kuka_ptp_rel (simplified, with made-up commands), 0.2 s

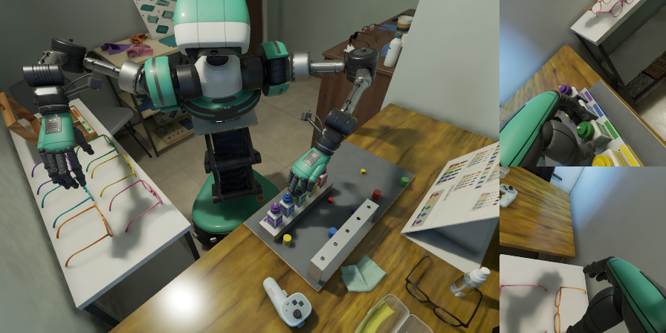R joints 56 120 -20 119 110 -63 18, 443 -398 277, 0 0 -100, 100 0 0, 96, tips 15 -12 123, 21 106 124, 4 106 125, -13 107 122, -28 104 102. L joints 124 62 -107 107 114 -54 -29, 528 163 120, -1 2 -100, -40 92 2, 31, tips 15 -24 124, 24 -70 125, 6 -70 125, -10 -40 66, -21 -39 60. Torso joints 135. Base. Camera 987 -66 706, -70 12 -70, 22 97 -5

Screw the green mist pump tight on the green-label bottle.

R: PTP_REL {A1 0.09, A2 0.04, A3 -0.03, A4 0.01, A5 0.05, A6 -0.01, A7 -0.03}
L: PTP_REL {A1 6.04, A2 1.52, A3 -5.75, A4 7.62, A5 -17.01, A6 3.74, A7 31.03}
L: GRIP(31.5)
